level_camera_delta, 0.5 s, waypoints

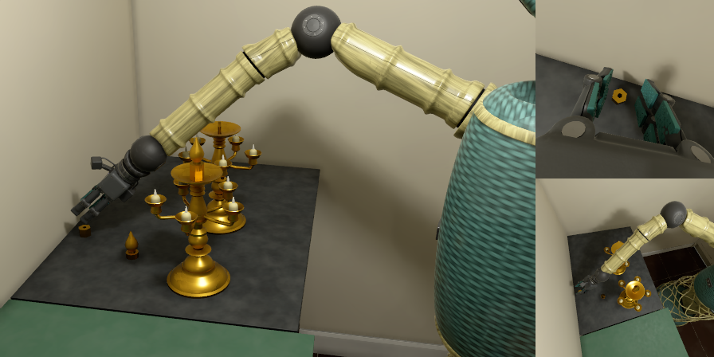R -429 692 1301, -71 69 8, 11 0 99, 47. Camera 772, 1 42 91, 100 -3 0

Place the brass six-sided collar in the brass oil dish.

R501497500500499505500
